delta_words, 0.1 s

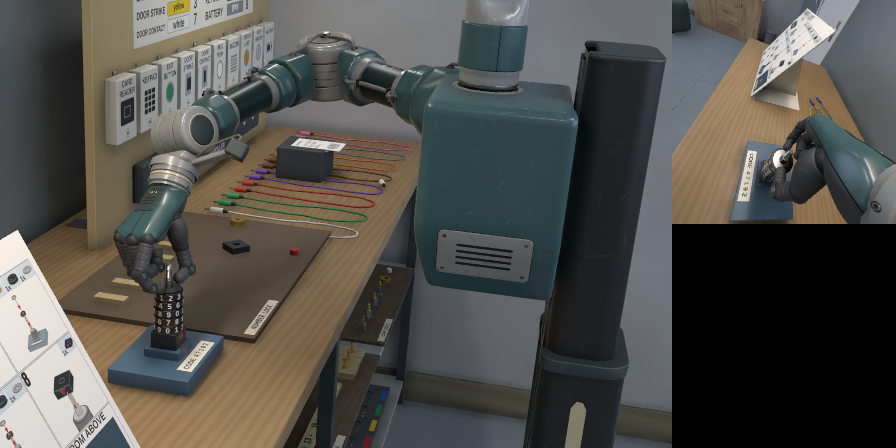R -191 493 1130, 20 97 -15, -51 -3 -86, 16, tips 16 21 107, 18 62 109, 6 44 68, -10 42 60, -21 41 54. Base. Camera 605, 2 32 95, 100 -6 0

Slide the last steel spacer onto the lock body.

R right 0 open 3t500499500i500502500m500500500r500500499l500500500 B500500500
